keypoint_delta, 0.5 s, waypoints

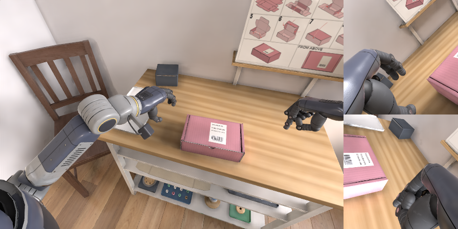R 364 402 335, -27 96 3, -51 -17 85, 0, tips 21 44 80, 17 48 125, 6 43 75, -10 41 66, -22 39 60. L -22 393 397, 30 88 36, -57 47 -68, 52, tips 15 -13 124, 24 -80 125, 6 -80 125, -10 -40 66, -21 -39 59. Base. Head 12 46. Camera 1337, 0 72 69, 100 0 0

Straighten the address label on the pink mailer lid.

R500501500501500499501500499t501500499i500500500m500500500r500500500l500500501 L500499497497503498502499504t500500500i500500500m500500500r500500499l500500500
